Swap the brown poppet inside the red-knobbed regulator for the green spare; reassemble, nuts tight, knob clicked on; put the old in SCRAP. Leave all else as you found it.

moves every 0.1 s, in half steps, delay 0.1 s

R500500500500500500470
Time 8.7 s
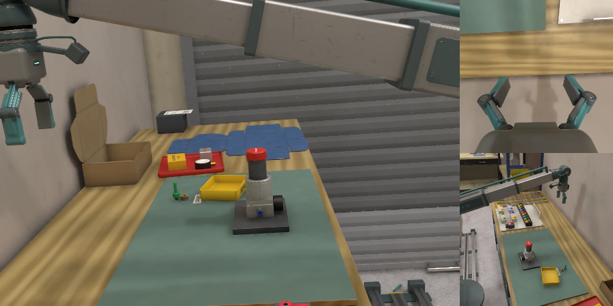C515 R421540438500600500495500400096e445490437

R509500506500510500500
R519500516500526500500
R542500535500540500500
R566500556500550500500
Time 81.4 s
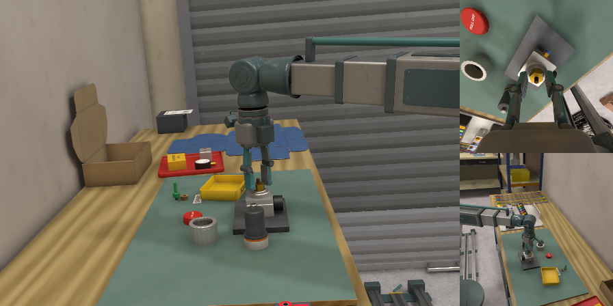C515 R508589509500600500586500550033e529533496

R500500500500650500500
R500500500500652500500
R500500500500654500500
R500500500500654500500
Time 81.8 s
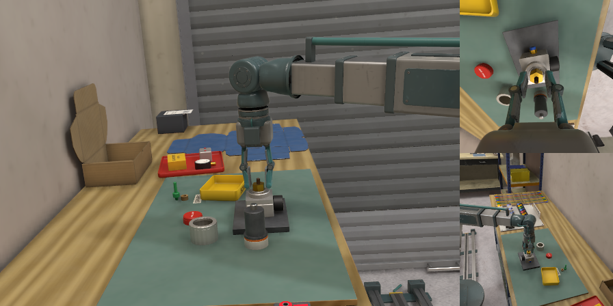C515 R508589509500600500596500472033e529533496

R500500500500654500500
R500500500500652500500
R500502500500652500500
R500502500500652500500
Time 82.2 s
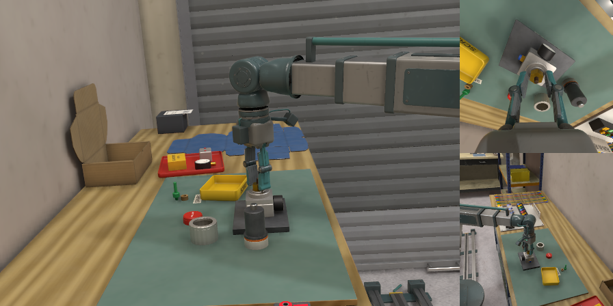C515 R508589509500600500534500406033e529533496

R500500500500654500500
R500500500500654500500
R500500500500654500500
R500500500500654500500
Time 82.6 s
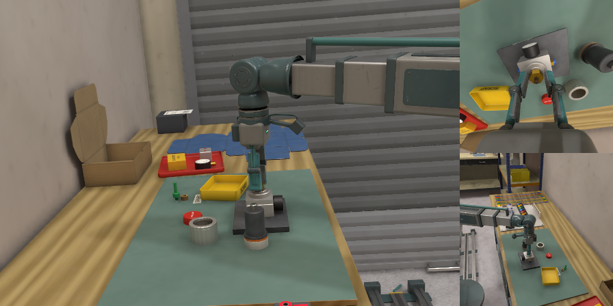C515 R508589509500600500462500407033e529533495

R500500500500654500500
R500500500500654500500
R500500500500652500500
R500502500500652500500
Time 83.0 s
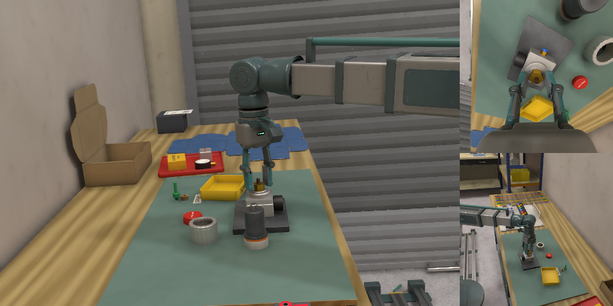C515 R508589509500600500406500466033e529533495

R500502500500654500500
R500500500500654500500
R500500500500654500500
R500500500500650500500
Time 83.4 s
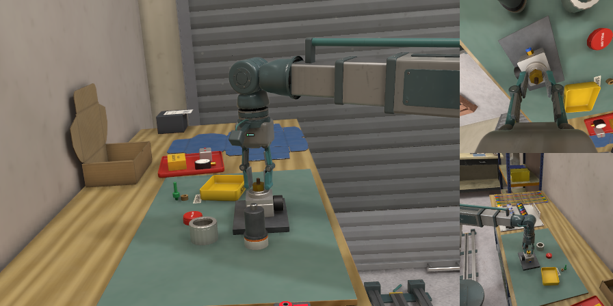C515 R508589509500600500412500547033e529533495

R500500500500630500500
R500500500500606500500
R500500500500568500500
hold
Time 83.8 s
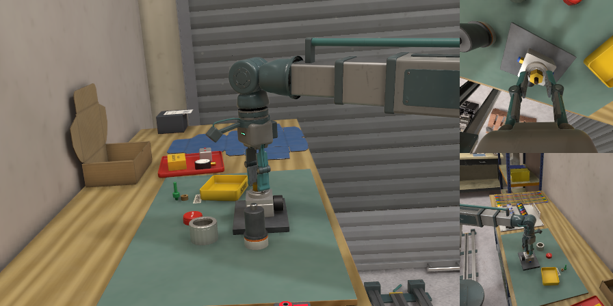C515 R508589509500600500462500593033e529533496

hold
R500500500500504500479
hold
hold
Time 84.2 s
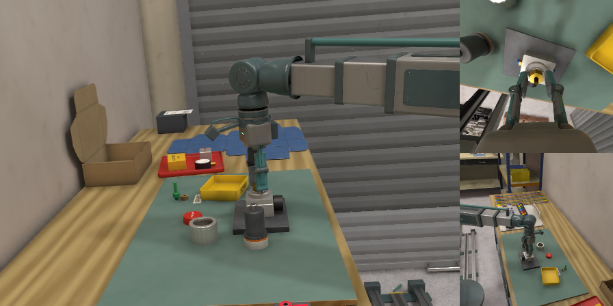C515 R508589509500600500472500596032e529533496

hold
hold
hold
R500500500500492500500
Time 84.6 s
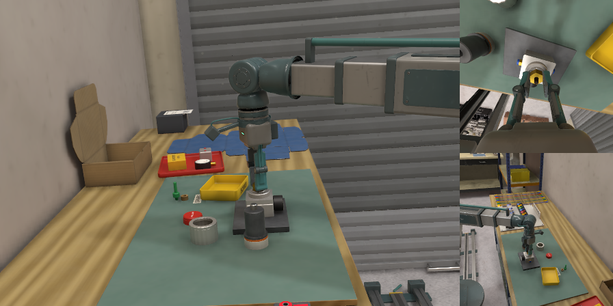C515 R508589509500600500472500596023e529533496

R500500500500454500500
R500500500500408500500
R500500500500372500500
R500500500500356500500
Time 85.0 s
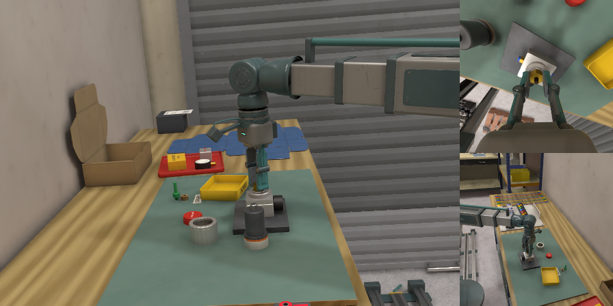C515 R508589509500600500446500584022e529533496

R500500500500350500500
R500500500500348500500
R500500500500346500500
R500498500500346500500
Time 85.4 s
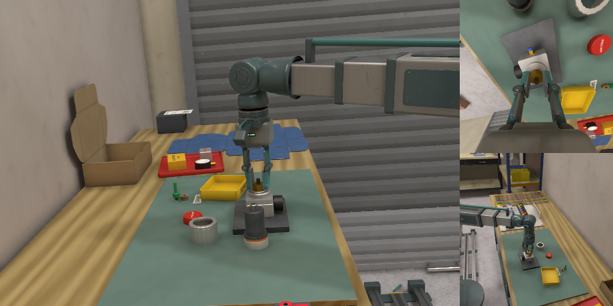C515 R508589509500600500400500509022e529533495

R500498500500346500500
R500498500500346500500
R500498500500346500500
R500498500500346500500
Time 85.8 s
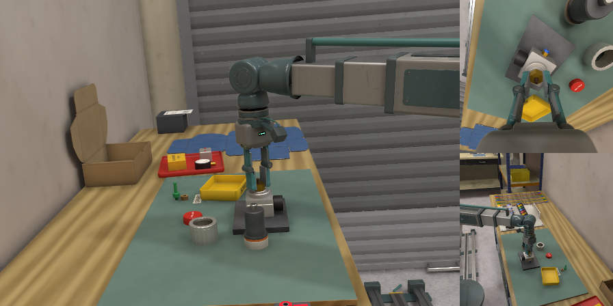C515 R508589509500600500420500440022e529533495

R500498500500346500500
R500498500500346500500
R500498500500348500500
R500498500500348500500
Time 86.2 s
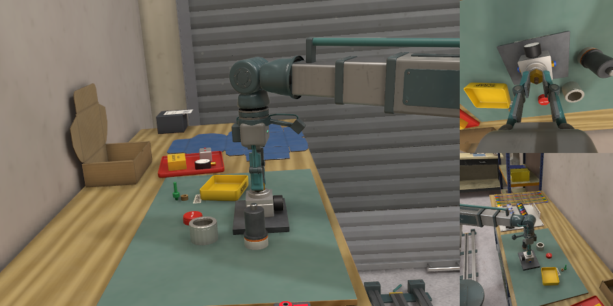C515 R508589509500600500502500400022e530533495

R500498500500346500500
R500498500500346500500
R500498500500346500500
R500496500502346499500
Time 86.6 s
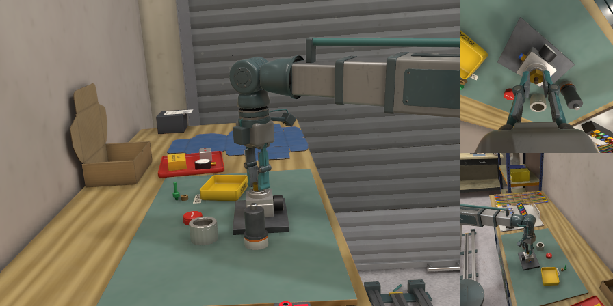C515 R508589509500600500568500427022e530533496

R500496500502346499500
R500496500500346500500
R500496500500346500500
R500496500500350500500
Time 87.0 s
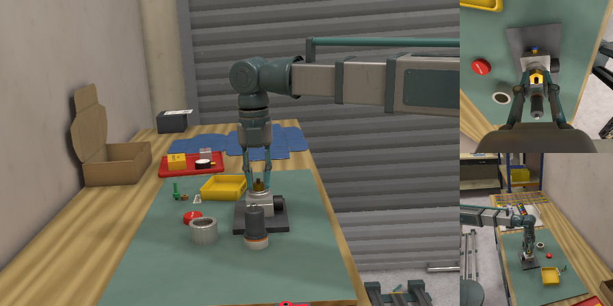C515 R508589509500600500600500501022e529533496

R500496500500370500500
R500496500500394500500
R500496500500432500500
hold
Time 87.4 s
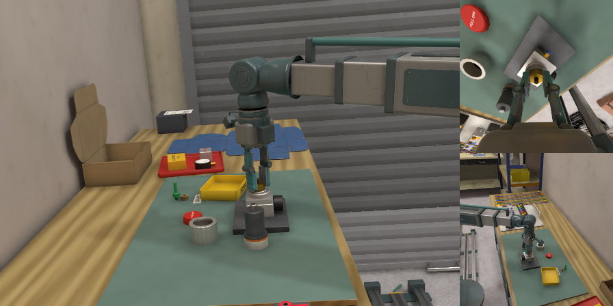C515 R508589509500600500576500565022e529533496

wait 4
R500500500
hold
hold
hold
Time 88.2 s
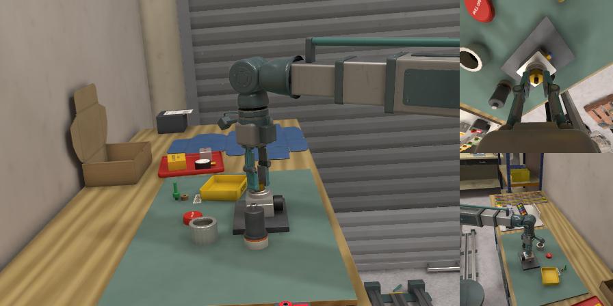C515 R508589509500600500569500572022e529533496

R500498500500500500510
R500496500
hold
R500498500500506500500
R500500500500546500500
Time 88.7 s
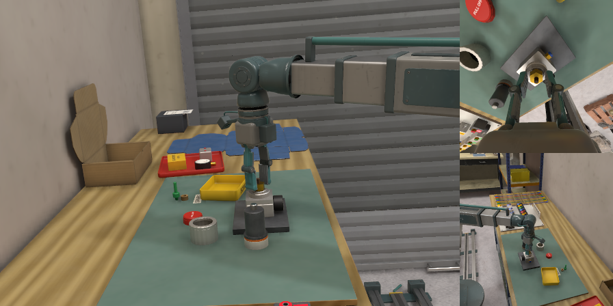C515 R508588509500600500569500572033e529533496

R500500500500592500500
R500500500500628500500
R500502500500644500500
R500502500500650500500
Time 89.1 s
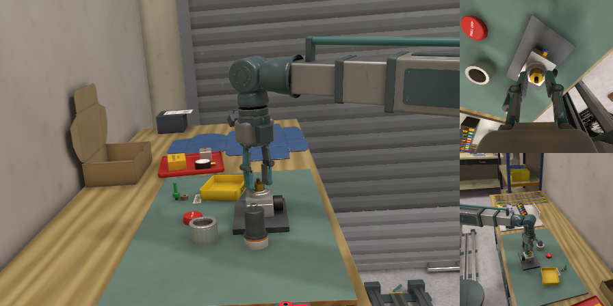C515 R508588509500600500591500542033e529533496

R500502500500652500500
R500500500500654500500
R500500500500654500500
R500500500500654500500
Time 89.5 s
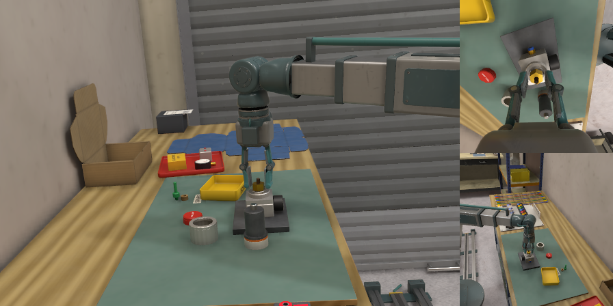C515 R508589509500600500593500462033e529533496

R500500500500654500500
R500500500500654500500
R500502500500652500500
R500502500500652500500
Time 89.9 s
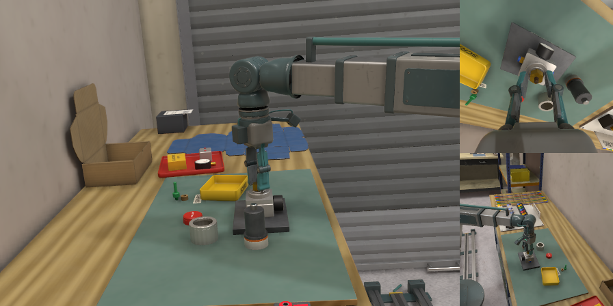C515 R508589509500600500533500406033e530533496

R500502500500650500500
R500500500500632500500
R500500500500606500500
R500500500500566500500
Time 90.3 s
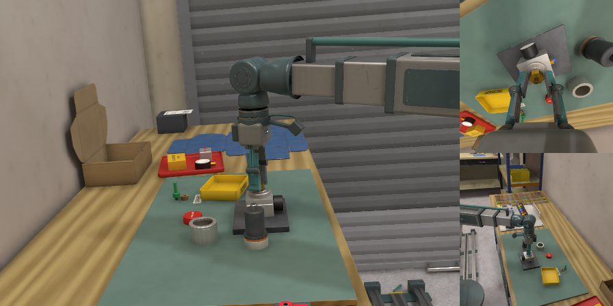C515 R508589509500600500455500411033e529533495

R500500500500534500500
hold
R500500500500504500479
hold
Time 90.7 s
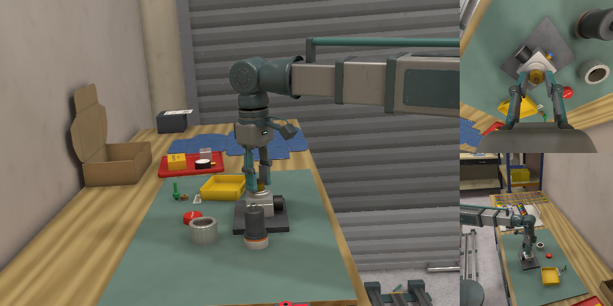C515 R508589509500600500431500427033e529533495

hold
hold
hold
hold
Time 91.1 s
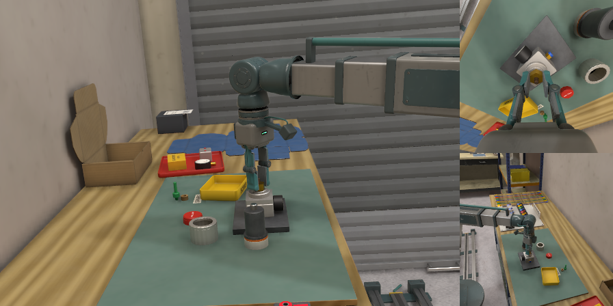C515 R508589509500600500431500428023e529533495

R500500500500492500500
R500500500500454500500
R500500500500408500500
R500498500500372500500
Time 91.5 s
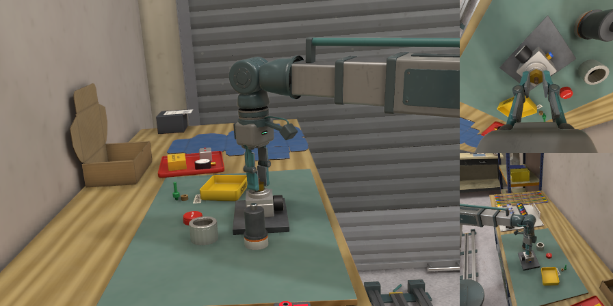C515 R508589509500600500435500424022e529533495

R500498500500356500500
R500498500500350500500
R500498500500348500500
R500498500500346500500
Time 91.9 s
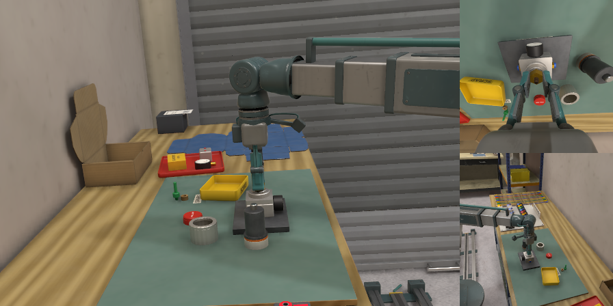C515 R508589509500600500502500400022e530533495

R500498500500346500500
R500498500500346500500
R500498500500346500500
R500500500502346499500
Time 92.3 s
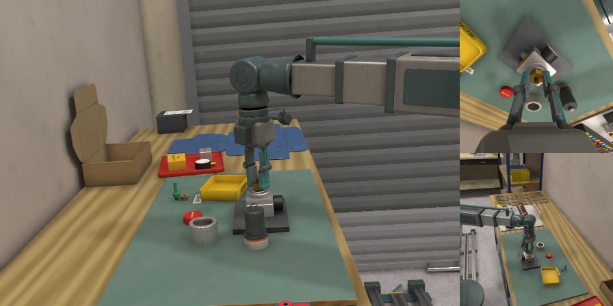C515 R508588509500600500582500443022e530533496

R500500500502348499500
R500500500500348500500
R500498500500350500500
R500498500500368500500
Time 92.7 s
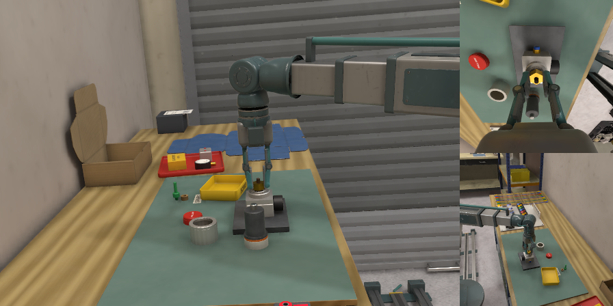C515 R508588509500600500598500522022e529533496

R500498500500394500500
R500498500500434500500
R502500499500464500500
hold
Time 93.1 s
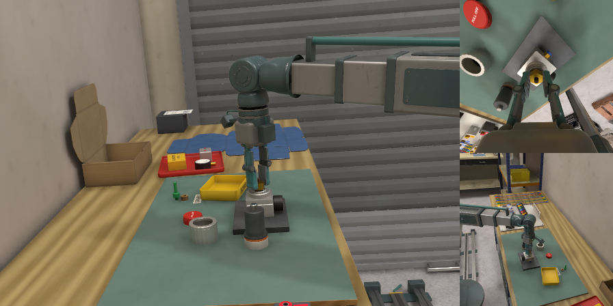C515 R508588509500600500573500568022e529533495

R500500500500496500500
hold
hold
hold
R500484500
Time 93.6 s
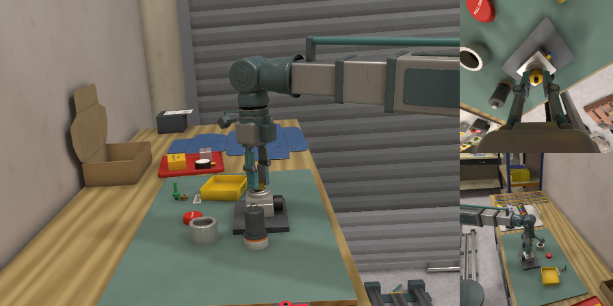C515 R508588509500600500569500572022e529533495

R502468499
R507450503
R515442510
R536448525500508500500
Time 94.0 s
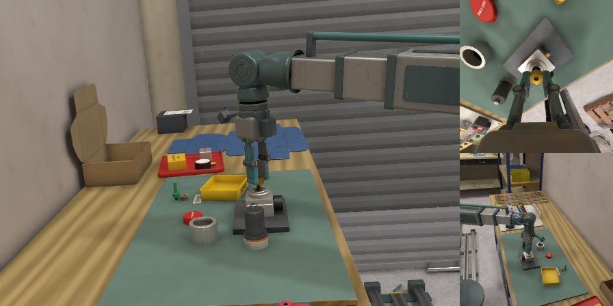C515 R508584509500600500569500572022e530529495

R559462539500516500500
R578486551500528500500
R585510556500536500500
R584540554500542500500
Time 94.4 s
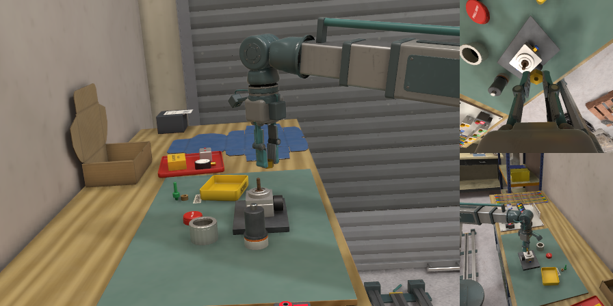C515 R516577514500600500574500567022e536524500

R577562549502546499500
R563584542501548497500
R550598533502546499500
R535604523500540500500
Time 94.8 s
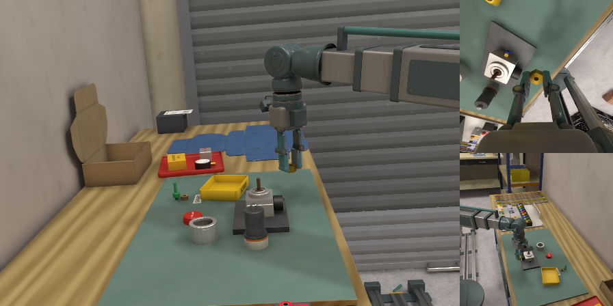C515 R529588523500600500589500545022e549534507

R523598514500532500500
R511580507500520500500
R505558504
R503534501
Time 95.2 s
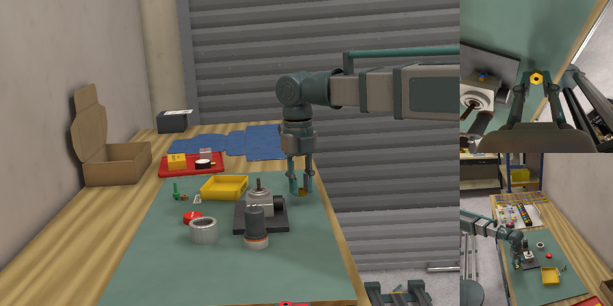C515 R533601525500600500595500530022e551544508

hold
hold
hold
hold
